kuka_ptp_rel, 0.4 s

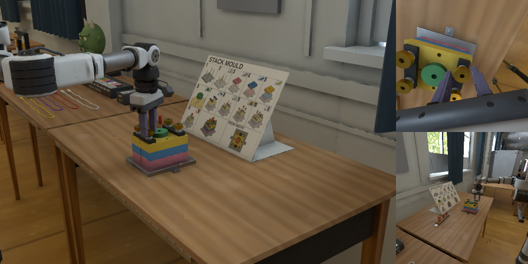R joints 72 94 -91 117 -86 88 -93, 661 -92 127, -1 2 -100, -66 -75 -1, 37. Torso joints 659. Base. Camera 482 -1349 564, 24 91 -33, 97 -26 -2

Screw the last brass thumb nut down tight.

PTP_REL {A1 0.13, A2 -0.69, A3 0.44, A4 0.28, A5 -0.75, A6 0.54, A7 -37.48}
GRIP(0.1)
